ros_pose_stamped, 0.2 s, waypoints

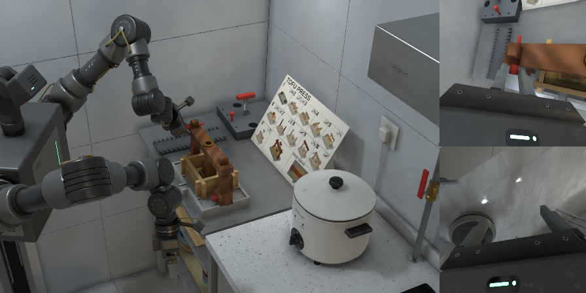R 548 -266 137, 11 -31 -94, 23 -92 33, 110. L 491 367 197, 25 64 -73, 43 -75 -51, 24. Base. Camera 777 -1365 1316, -8 82 -56, 100 9 0
right_pose: {position: {x: 0.5478, y: -0.2658, z: 0.1370}, orientation: {x: 0.978, y: 0.125, z: 0.033, w: 0.163}}
right_gripper: {position: 0.1100}
left_pose: {position: {x: 0.4914, y: 0.3669, z: 0.1967}, orientation: {x: -0.913, y: -0.170, z: -0.197, w: 0.314}}
left_gripper: {position: 0.0242}
base: {forward: 0.0000, left: 0.0000, turn_left: 0.000}

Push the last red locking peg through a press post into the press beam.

right_pose: {position: {x: 0.5476, y: -0.2660, z: 0.1371}, orientation: {x: 0.978, y: 0.125, z: 0.033, w: 0.163}}
left_pose: {position: {x: 0.4737, y: 0.3532, z: 0.2025}, orientation: {x: -0.912, y: -0.177, z: -0.204, w: 0.310}}
